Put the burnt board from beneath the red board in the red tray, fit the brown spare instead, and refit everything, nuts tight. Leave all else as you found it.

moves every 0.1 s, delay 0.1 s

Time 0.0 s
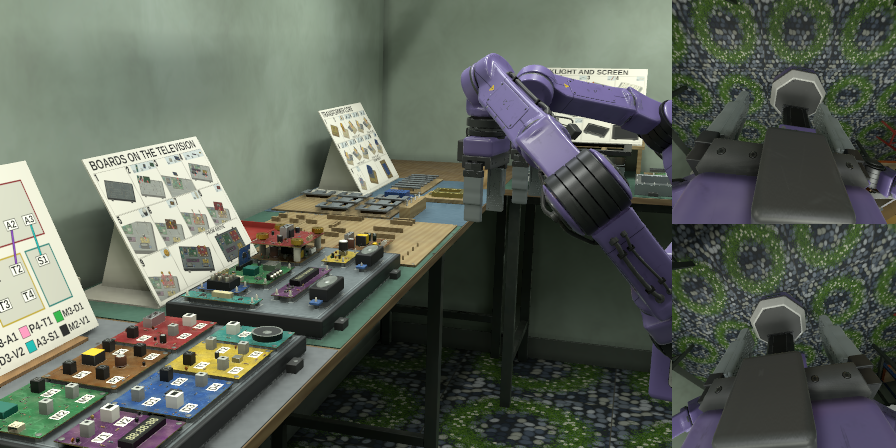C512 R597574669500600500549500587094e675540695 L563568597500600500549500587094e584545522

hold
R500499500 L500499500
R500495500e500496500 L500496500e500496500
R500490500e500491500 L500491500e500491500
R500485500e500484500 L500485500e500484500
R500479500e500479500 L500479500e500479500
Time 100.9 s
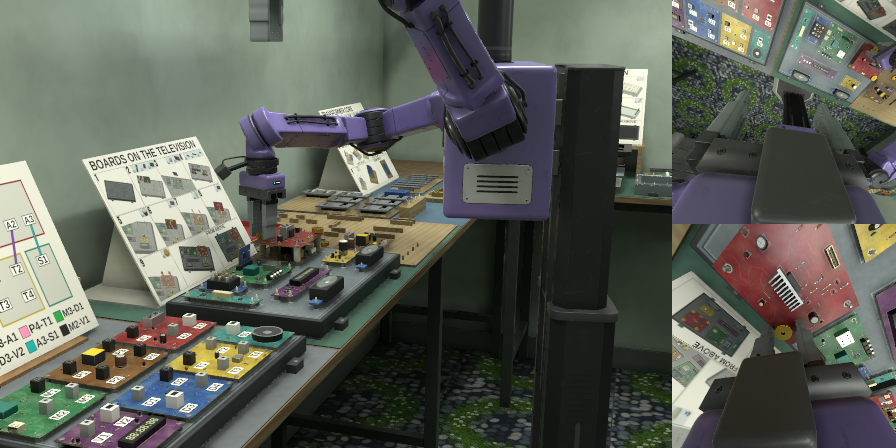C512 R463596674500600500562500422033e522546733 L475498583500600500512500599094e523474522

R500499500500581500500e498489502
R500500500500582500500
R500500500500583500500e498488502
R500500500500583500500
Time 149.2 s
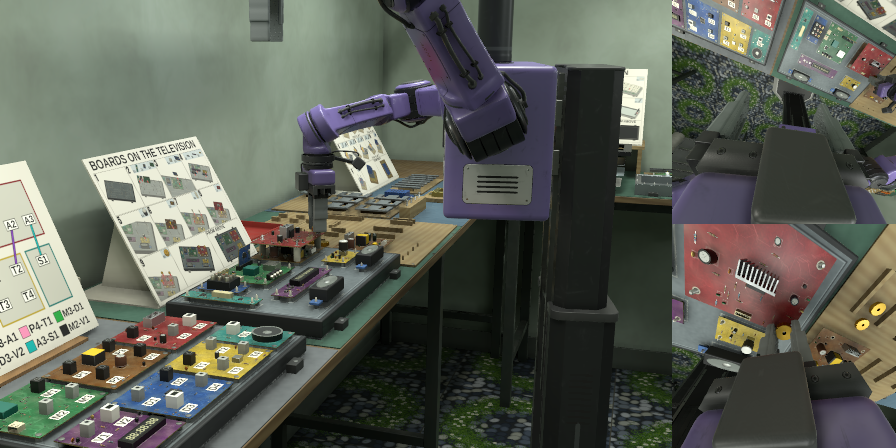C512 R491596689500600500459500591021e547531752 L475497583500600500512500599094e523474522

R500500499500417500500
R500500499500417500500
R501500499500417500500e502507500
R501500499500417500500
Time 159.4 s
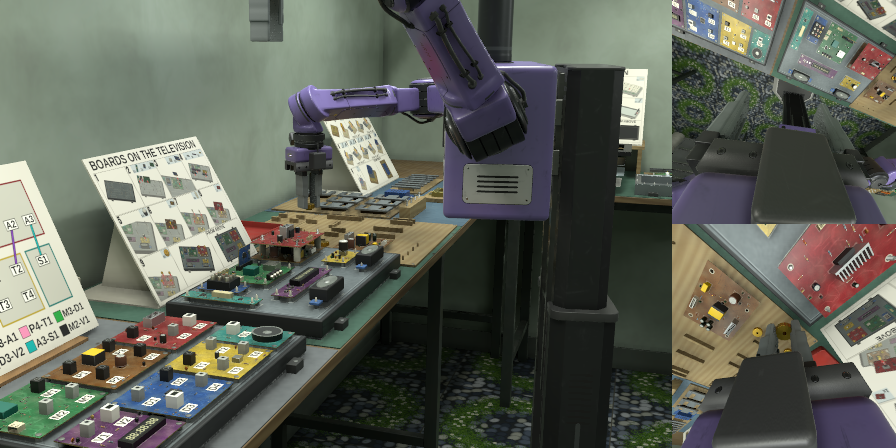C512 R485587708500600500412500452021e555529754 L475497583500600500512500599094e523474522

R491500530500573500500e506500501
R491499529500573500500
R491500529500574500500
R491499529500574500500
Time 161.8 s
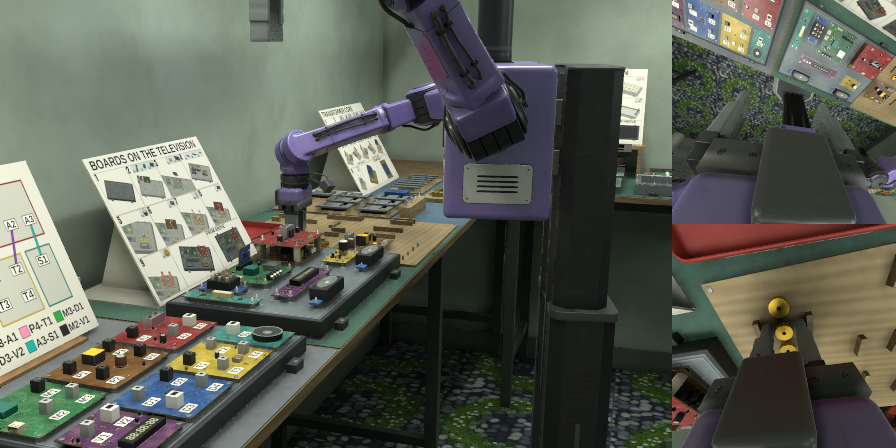C512 R477614736500600500532500595034e555533754 L475498583500600500512500599094e523474522

hold
R500498500
R500491500
R500481500
R500465500
R500452499
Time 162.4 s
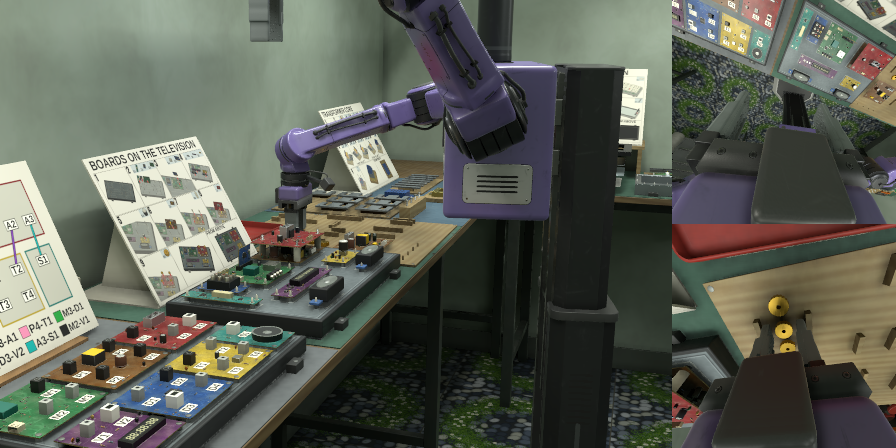C512 R477612736500600500532500595034e555532754 L475498583500600500512500599094e523474522

R500441499
R500438495500500500504
R499446477e498493499
R499460454500500500507
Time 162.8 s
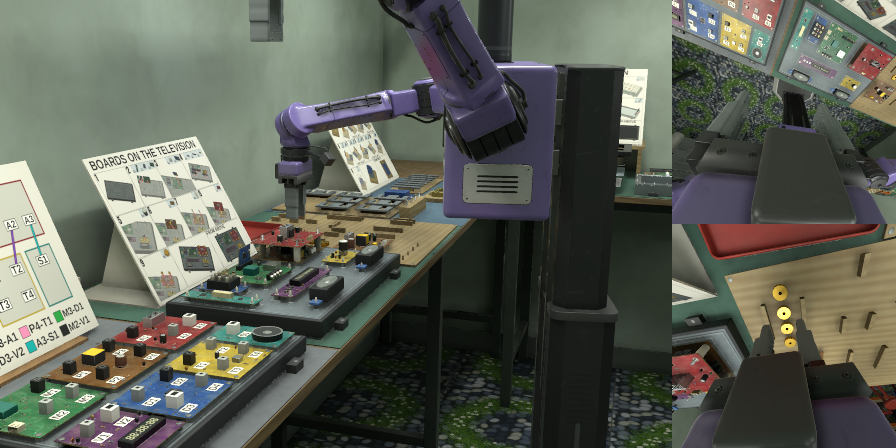C512 R477595736500600500532500595036e558528755 L475498583500600500512500599094e523474522

R499477431
R498489417500500499504
R498496411e457502486
R498499410500500499504e453503483
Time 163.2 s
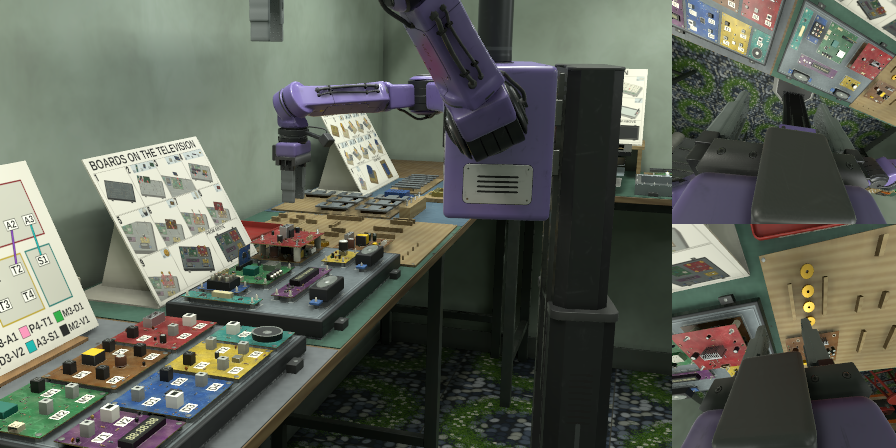C512 R476585718499600500532500595047e552527754 L475497584500600500512500599094e523474522

R499500416e453502480
R500500425e456503478
R500499442e464500480
R500500458e475502485
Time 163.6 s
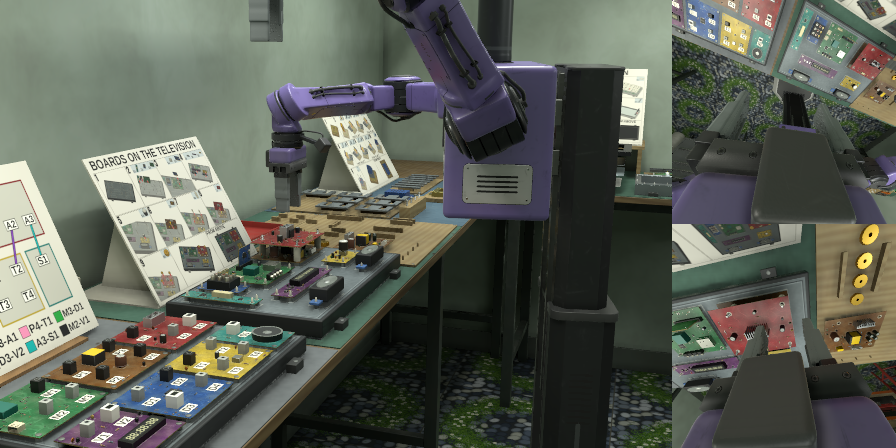C512 R475585692500600501533499595051e537528748 L475498583500600500512500599094e523474522

R500500476e486501491
R500500488e494499497
Re498498499
hold
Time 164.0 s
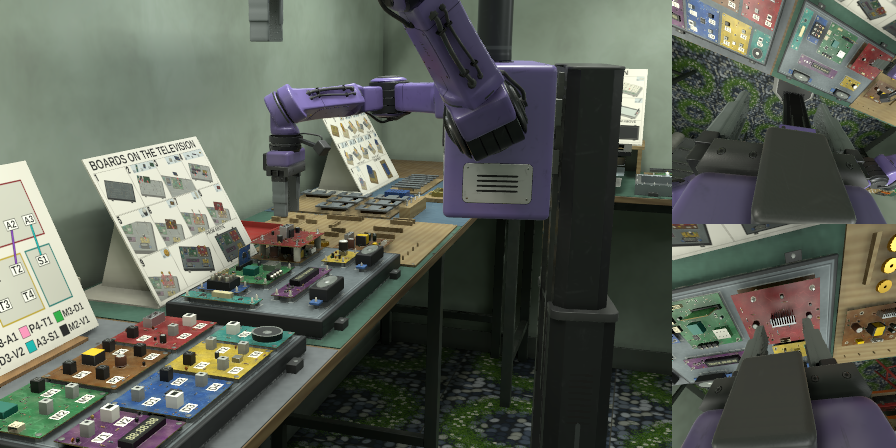C512 R475585681500600500533499595051e531528744 L475497583500600500512500599094e523474522

hold
R500500500500499500500
hold
hold
hold
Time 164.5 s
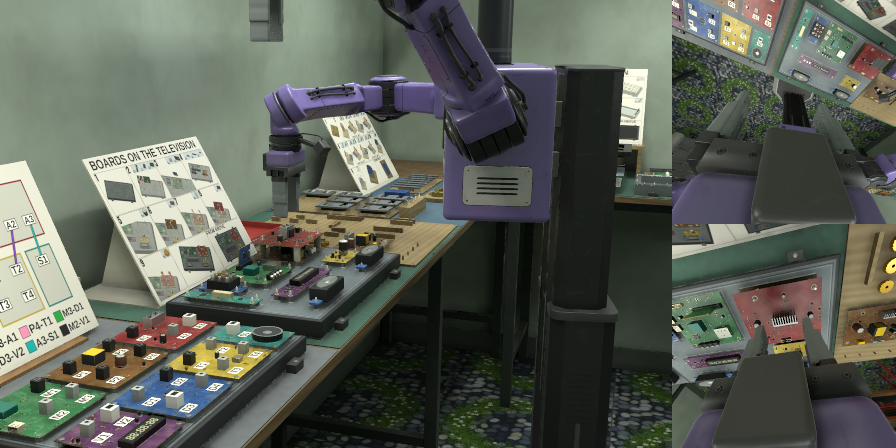C512 R475585681500600500532500595051e530528744 L475498583500600500512500599094e523474523

R500506500
R500512501
R501520501
R500523501
R501523501e502513500
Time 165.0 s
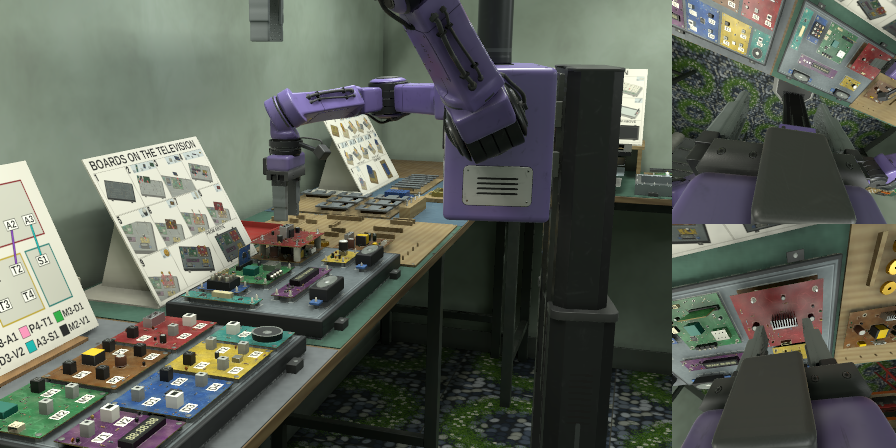C512 R475588681500600500532500595051e530529744 L475498583500600500512500599094e523474523

R500521501e502513500
Re501507500
R500508500500500501460
R500503500500500500460
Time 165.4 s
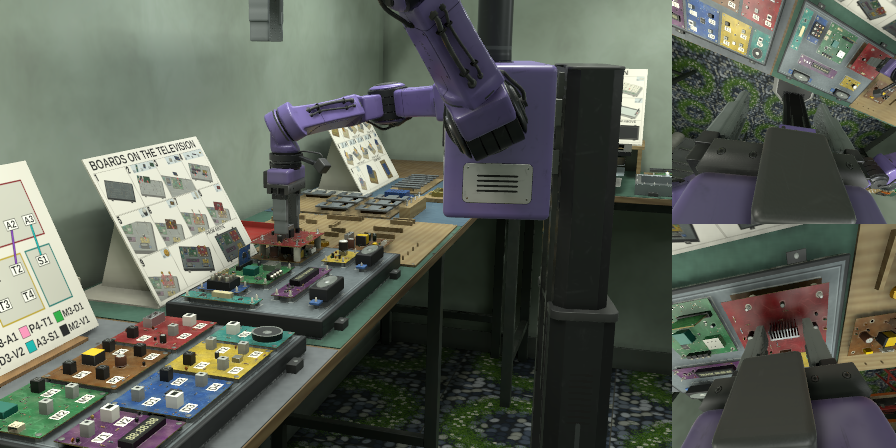C512 R475595681500600500532500595051e531532743 L475498583500600500512500599094e523474522

R501501500500500500490
R500501500500500500490
R500500500500500500490
R500493500
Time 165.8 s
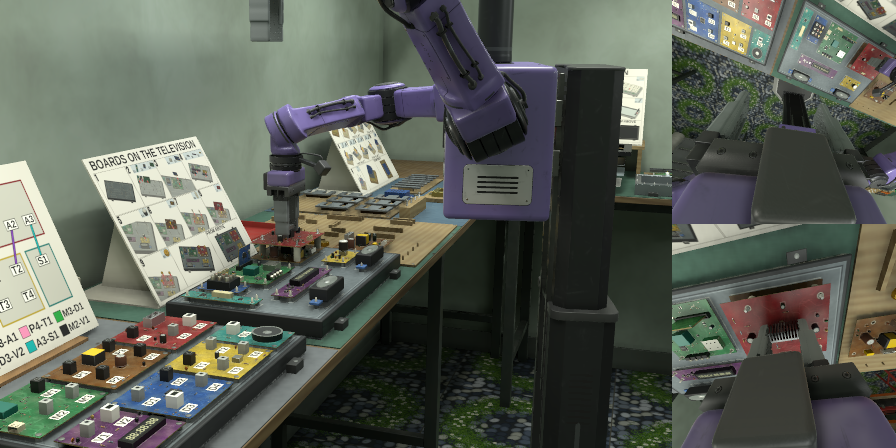C512 R475595681500600500532500595040e531532743 L475498583500600500512500599094e523474522

R501485501
R503475505
R509471513
R519477531e533492520
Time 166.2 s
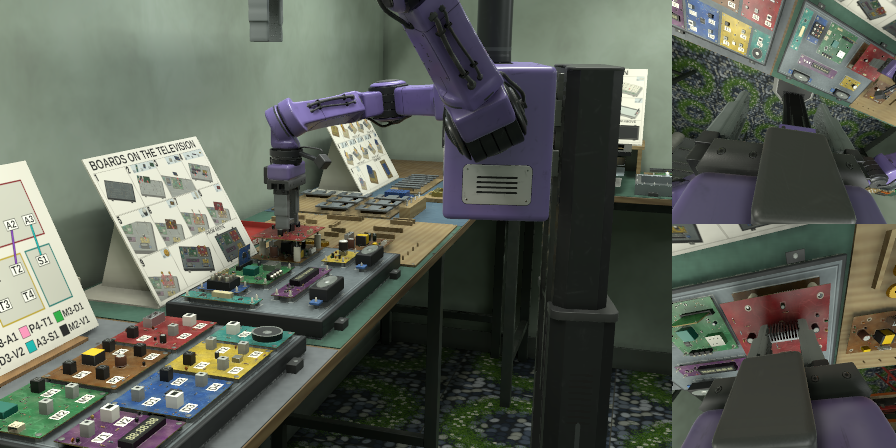C512 R475591682500600500532500595040e531530744 L474498583500600500512500599094e523474522

R530486548e553496528
R539495563e570498531
R545499571
R548500574
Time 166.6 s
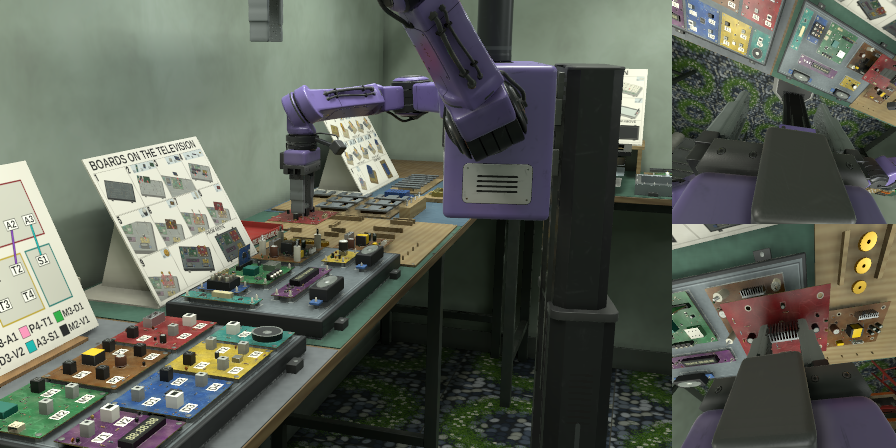C512 R484586696499600500532500595040e544528751 L474498583500600500512500599094e523474522

R548500575
R548500575
R548501576
R548501576
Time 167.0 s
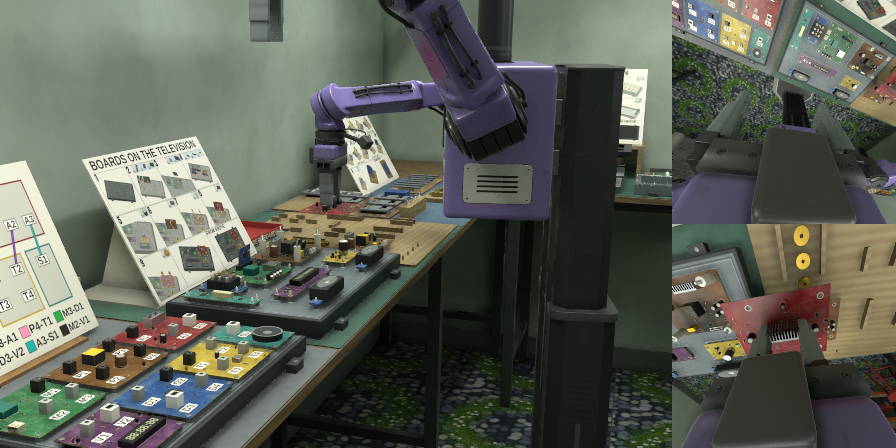C512 R499586719500600500532500595040e571526756 L475498583500600500512500599094e523474522

R549501576e573493484
R549500576e564494481
R548501576e557495479
R547505574
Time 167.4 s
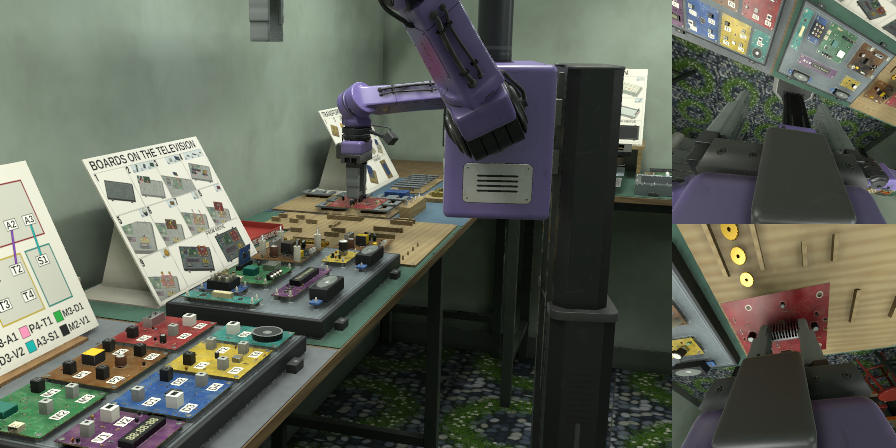C512 R514586743500600500532500595040e595524752 L475497584500600500512500599094e523474522

R543512569
R534527553
R523541535
R512550518
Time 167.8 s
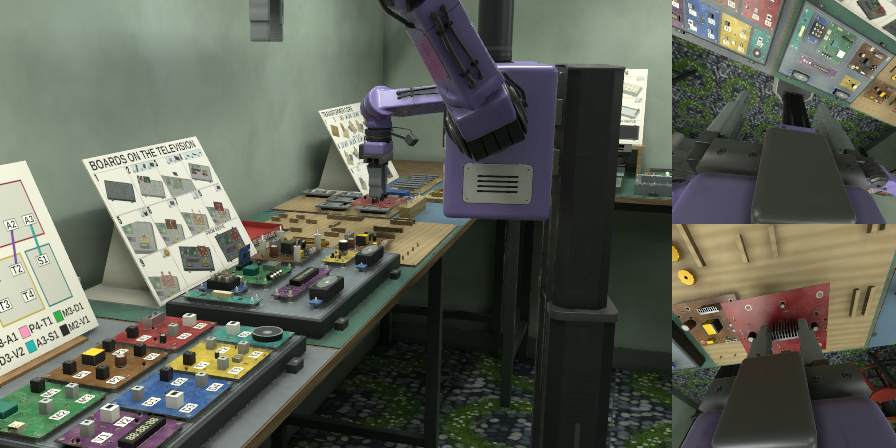C512 R527591763500600500532500595040e608524746 L475497584500600500512500599094e523474522

R505551508
R502542503
R501531500
hold
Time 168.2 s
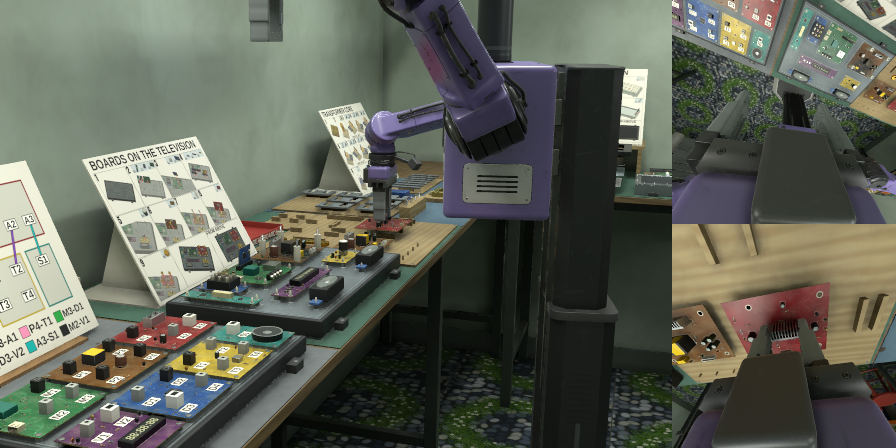C512 R529606766501600500532500595040e607526747 L474498584500600500512500599094e523474522

R500508499
hold
hold
hold
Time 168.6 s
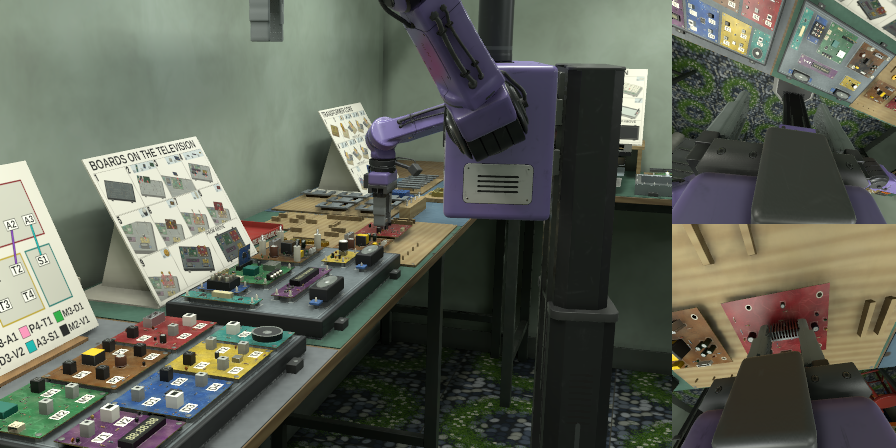C512 R529608766500600500531500595040e606526747 L475498583500600500512500599094e523474522

R500504500500501500513
hold
hold
hold
R500498500
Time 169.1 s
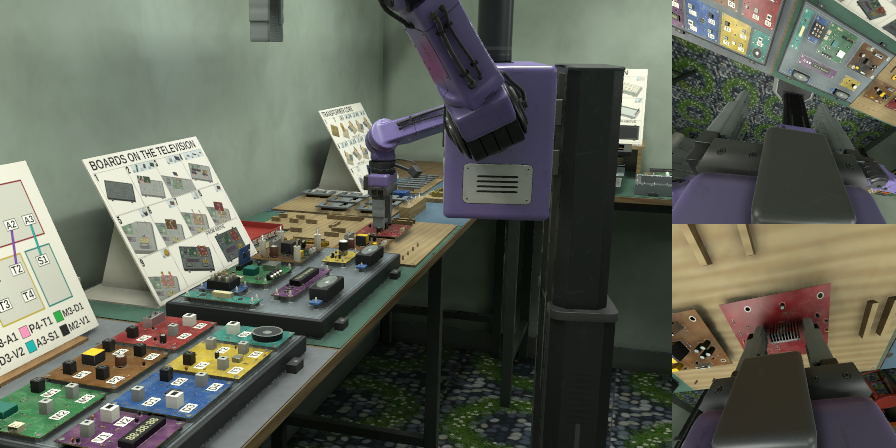C512 R529609766500600500532500595053e606526747 L475498584500600500512500599094e523474522

R500491500
R500481500
R500466500
R499453498
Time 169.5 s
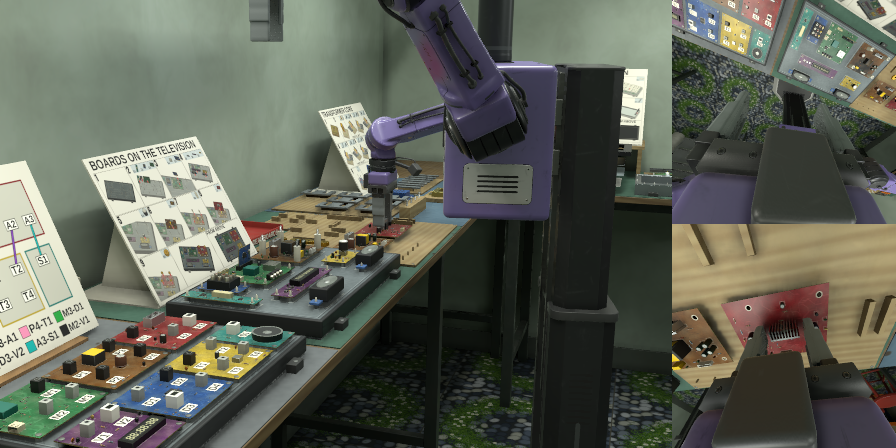C512 R529607766500600500532500595053e606526747 L475497583500600500512500599094e523474522

R496445491
R491446479500500500495
R482461458
R473478439
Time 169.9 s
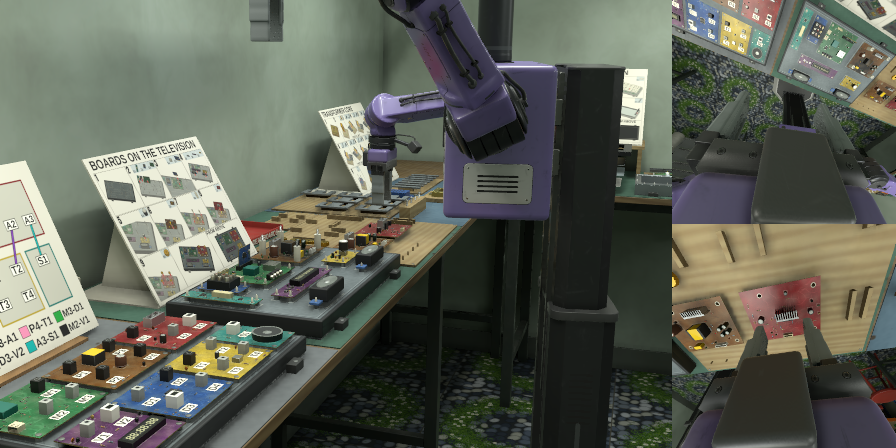C512 R528592764500600500532500595047e609524746 L475497583500600500512500599094e523474522

R466492424499499500497
R464498419499499500494
R463500416
R463500416500500500497
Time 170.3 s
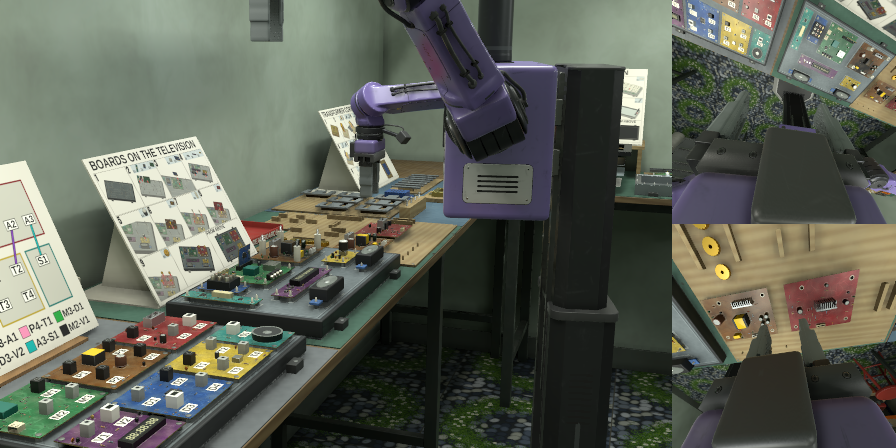C512 R519587744500600500532500595042e602523749 L475498583500600500512500599094e523474522

R463500415
R463500415500500500497
R463500415499500500500
R463500415499500500497
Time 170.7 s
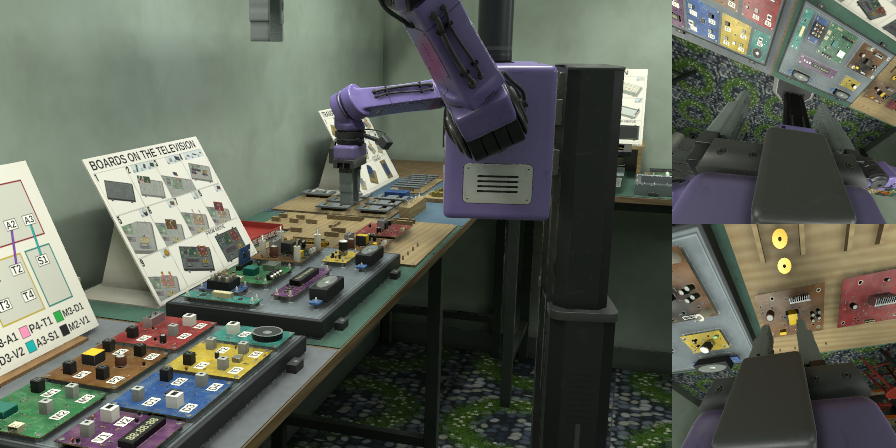C512 R507587718500600501532499595036e581525755 L475497583500600500512500599094e523474522

R463500416
R463499416499500501497
R463500416e407508465
R464501417e413508457
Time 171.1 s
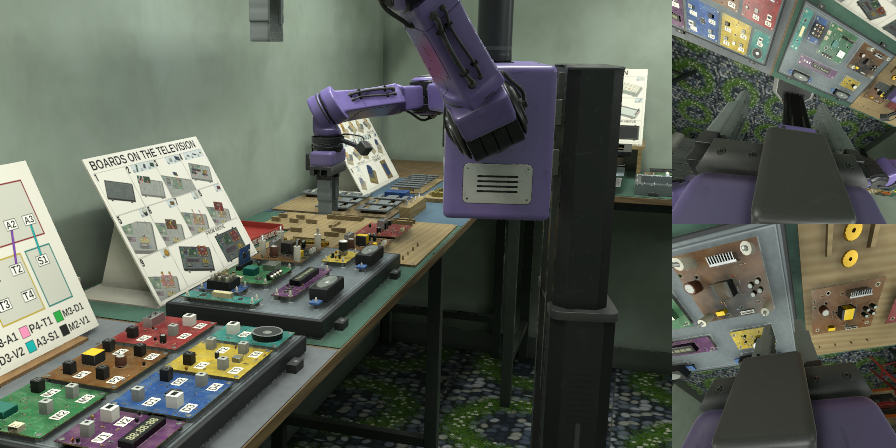C512 R495587692501600501532499595030e552528753 L475498584500600500512500599094e523474522

R468506425e426509455
R473512436e442509458
R481517456e462511468
R489520475499500501497
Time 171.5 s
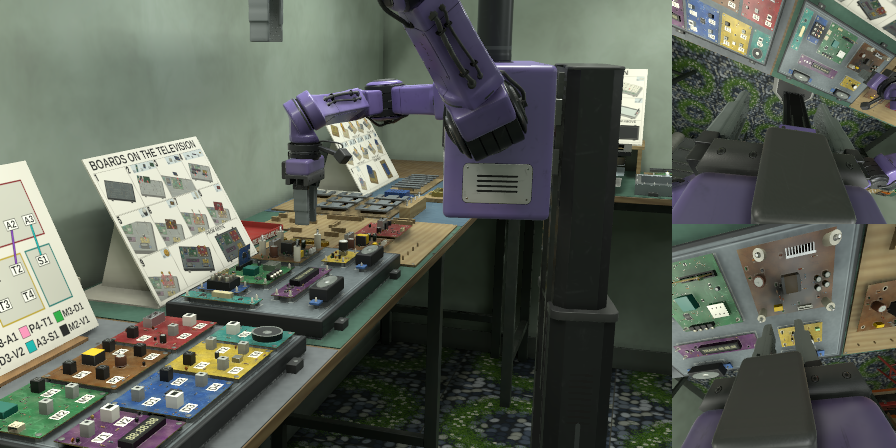C512 R485588668501600501532499595030e527530740 L474498583500600500512500599094e523474522

R495516490
hold
hold
hold
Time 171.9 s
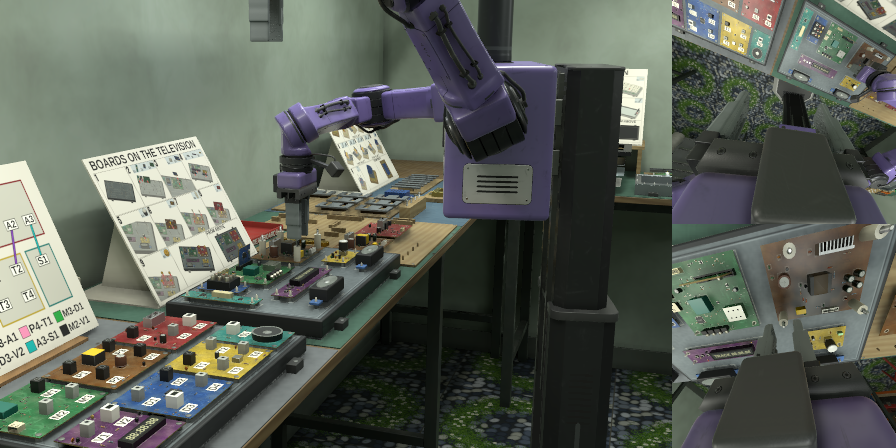C512 R482593662500600500532500595027e521533736 L475498583500600500512500599094e523474522

hold
hold
hold
R500507500
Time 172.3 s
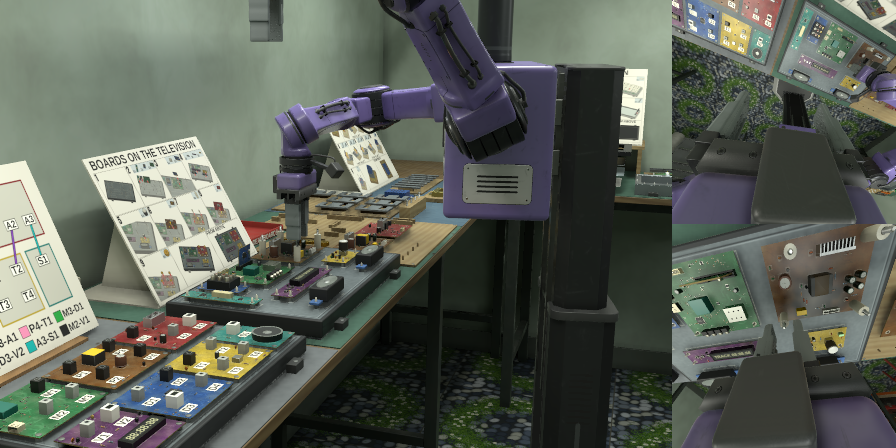C512 R482593662500600500532500595027e522533736 L475498583500600500512500599094e523474522

R500514500
R501520499
R500521499
R500515499
